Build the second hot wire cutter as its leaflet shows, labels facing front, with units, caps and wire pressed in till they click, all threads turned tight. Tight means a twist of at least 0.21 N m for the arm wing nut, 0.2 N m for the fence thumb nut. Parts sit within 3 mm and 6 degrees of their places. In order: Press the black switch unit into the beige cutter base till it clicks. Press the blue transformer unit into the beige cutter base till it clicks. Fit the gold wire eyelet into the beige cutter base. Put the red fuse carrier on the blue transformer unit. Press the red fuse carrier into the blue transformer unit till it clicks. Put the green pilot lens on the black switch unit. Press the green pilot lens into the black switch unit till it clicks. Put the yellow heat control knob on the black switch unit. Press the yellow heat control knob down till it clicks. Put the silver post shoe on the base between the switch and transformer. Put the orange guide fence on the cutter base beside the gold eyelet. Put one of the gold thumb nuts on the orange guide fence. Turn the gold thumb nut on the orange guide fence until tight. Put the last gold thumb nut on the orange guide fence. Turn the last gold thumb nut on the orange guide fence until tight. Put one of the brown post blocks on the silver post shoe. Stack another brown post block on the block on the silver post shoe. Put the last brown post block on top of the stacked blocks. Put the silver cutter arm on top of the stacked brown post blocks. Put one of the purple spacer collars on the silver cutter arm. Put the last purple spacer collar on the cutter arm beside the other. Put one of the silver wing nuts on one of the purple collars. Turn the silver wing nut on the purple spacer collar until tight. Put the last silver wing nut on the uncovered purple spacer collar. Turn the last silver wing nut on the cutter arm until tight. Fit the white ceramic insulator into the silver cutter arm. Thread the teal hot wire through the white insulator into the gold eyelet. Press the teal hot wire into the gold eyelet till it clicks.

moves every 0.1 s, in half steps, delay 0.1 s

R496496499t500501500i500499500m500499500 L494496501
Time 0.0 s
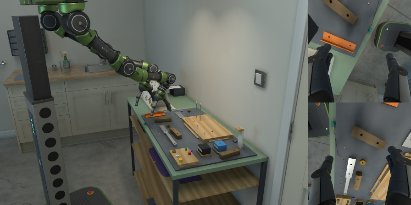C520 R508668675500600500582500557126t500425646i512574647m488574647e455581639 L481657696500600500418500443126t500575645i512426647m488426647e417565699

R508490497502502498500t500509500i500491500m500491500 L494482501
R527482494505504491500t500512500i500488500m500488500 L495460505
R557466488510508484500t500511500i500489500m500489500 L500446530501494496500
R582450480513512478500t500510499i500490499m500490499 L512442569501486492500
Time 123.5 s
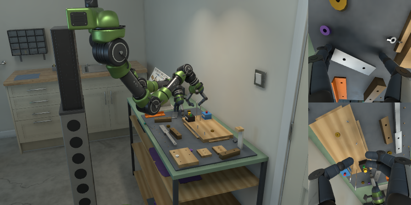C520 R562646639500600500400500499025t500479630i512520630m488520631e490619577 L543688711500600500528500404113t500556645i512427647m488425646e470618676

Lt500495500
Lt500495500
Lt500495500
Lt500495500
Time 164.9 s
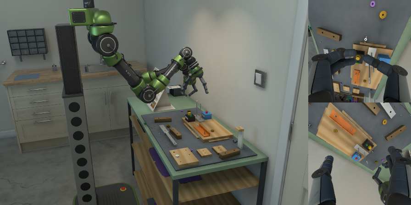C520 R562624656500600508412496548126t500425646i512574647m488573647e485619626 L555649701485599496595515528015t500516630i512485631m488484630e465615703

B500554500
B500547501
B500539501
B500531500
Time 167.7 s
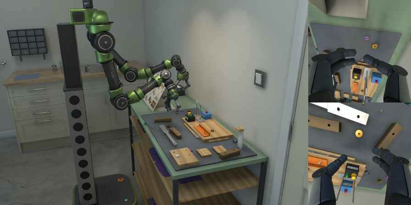C520 R527665665501600502440499580057t500463645i512536646m488537647e443634642 L547649730485599496595515528015t500516630i512485631m488484630e455615735

R455562470496520503500t500502500i500499500m500498500
R473536484t500505499i500496499m500496499
R487516492498506500500t500501500i500500501m500499500
Rt500505500i500496500m500496500
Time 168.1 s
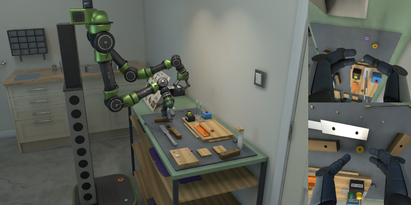C520 R520675660500600500449500586042t500470645i512529646m488530646e435636638 L547649730485599496595515528015t500516630i512485631m488484630e456615735

Rt500502500
Rt500502500m500499500
Rt500505499i500495499m500496499
Rt500500501i500499500m500498500
R499498504t500499500m500499500
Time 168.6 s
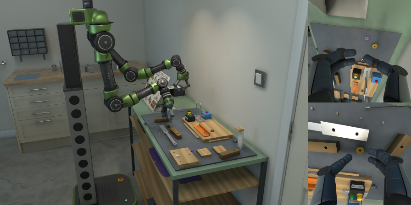C520 R520676660500600500449500586035t500474645i512526646m488527646e434636638 L547649730485599496595515528015t500516630i512485631m488484630e456615735

hold
R499500504
hold
hold
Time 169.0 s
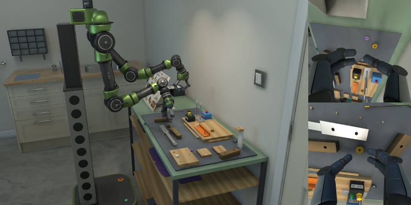C520 R520676661500600500449500586035t500473645i512525646m488526646e434636638 L547649730485599496595515528015t500516630i512485631m488484630e456615735

hold
R498518500
R498536500
R496546501
R498542500
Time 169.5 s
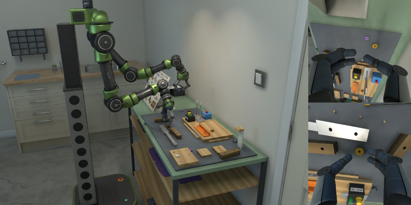C520 R520680661500600500449500586035t500473645i512525646m488526646e434636638 L547649730485599496595515528015t500516630i512485631m488484630e456615735

R498536500
R498532500
R496520501
R496510501
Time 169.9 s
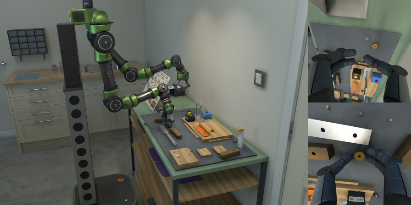C520 R520686661500600500449500586035t500473645i512525646m488526646e433636638 L547649730485599496595515528015t500516630i512485631m488484630e456615735

hold
hold
Rt500504500i500496500m500497500
Ri500495500m500496500
Rt500504500
